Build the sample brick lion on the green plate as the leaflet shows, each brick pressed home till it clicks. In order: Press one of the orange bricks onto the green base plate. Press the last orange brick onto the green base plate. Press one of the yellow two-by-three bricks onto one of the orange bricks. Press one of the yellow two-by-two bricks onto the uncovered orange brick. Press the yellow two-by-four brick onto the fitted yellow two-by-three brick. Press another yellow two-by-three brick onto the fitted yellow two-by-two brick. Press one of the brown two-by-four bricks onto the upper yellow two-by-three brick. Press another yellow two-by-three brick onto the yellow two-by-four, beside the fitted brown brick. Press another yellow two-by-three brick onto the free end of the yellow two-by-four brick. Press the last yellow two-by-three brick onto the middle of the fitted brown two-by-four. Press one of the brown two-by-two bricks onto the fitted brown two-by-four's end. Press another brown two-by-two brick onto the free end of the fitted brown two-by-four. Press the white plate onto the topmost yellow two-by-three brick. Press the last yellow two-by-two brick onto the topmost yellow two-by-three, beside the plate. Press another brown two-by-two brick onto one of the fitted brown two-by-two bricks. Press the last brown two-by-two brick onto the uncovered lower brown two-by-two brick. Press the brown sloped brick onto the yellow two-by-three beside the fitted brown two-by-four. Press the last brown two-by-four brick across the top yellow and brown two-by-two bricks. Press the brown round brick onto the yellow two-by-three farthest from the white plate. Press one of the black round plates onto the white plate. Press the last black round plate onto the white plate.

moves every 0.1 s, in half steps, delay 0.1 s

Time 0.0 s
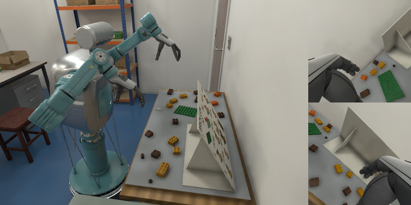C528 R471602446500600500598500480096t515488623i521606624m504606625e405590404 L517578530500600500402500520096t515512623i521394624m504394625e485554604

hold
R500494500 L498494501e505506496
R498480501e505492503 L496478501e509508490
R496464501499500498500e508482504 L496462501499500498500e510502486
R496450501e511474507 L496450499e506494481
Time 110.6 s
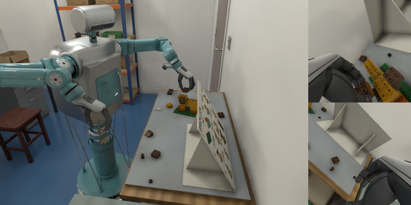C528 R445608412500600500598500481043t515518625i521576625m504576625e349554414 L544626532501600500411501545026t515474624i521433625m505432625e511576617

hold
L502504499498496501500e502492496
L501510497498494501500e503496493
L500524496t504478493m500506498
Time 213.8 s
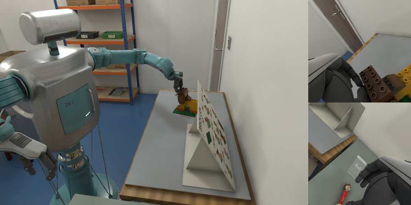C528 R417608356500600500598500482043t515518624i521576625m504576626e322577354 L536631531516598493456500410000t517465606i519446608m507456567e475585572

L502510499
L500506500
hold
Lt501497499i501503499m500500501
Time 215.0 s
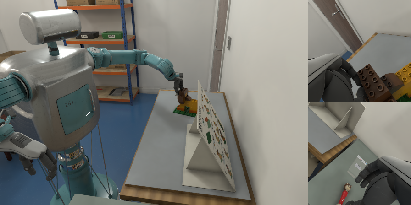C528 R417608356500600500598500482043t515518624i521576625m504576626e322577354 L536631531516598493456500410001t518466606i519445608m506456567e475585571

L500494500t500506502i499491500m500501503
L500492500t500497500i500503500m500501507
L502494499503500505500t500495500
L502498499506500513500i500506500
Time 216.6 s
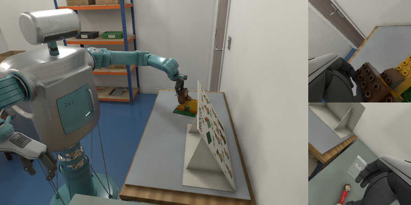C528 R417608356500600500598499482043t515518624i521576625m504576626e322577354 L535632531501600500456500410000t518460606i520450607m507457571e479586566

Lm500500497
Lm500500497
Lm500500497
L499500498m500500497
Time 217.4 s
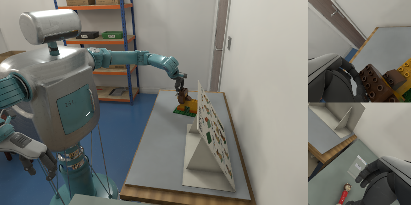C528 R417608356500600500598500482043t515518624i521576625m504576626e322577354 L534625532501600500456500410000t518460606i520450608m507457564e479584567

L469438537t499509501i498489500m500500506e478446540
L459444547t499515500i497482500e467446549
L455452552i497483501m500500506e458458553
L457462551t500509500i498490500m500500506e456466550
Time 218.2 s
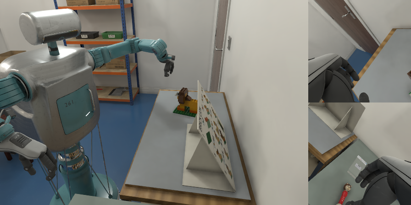C528 R417608356500600500598500482043t515518624i521576625m504576626e322577354 L520609549501600500456500410018t517477607i517430608m507457574e464569584

hold
hold
hold
hold
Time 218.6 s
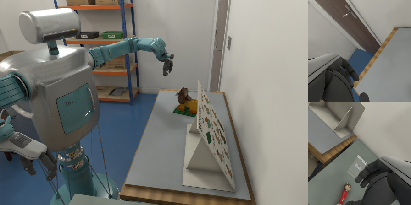C528 R417608356500600500598500482043t515518624i521576625m504576626e322576354 L519609550500600500456500410018t517477607i517430608m507457574e464569584

hold
L500500500
hold
hold
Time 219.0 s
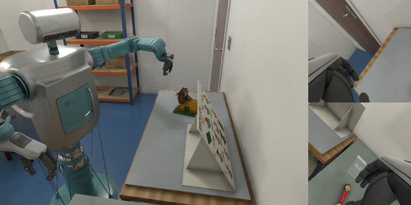C528 R417608356500600500598500482043t515518624i521576625m504576626e322576354 L519608550500600500456500410018t517477607i517430608m507457574e464569584

hold
hold
hold
hold
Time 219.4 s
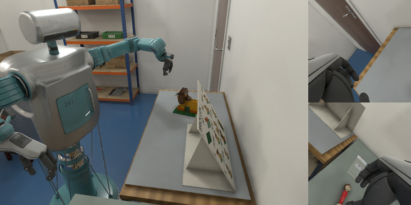C528 R417608356500600500598500482043t515518624i521576625m504576626e322576354 L519608550500600500456500410018t517477607i517430608m507457574e464569584

done
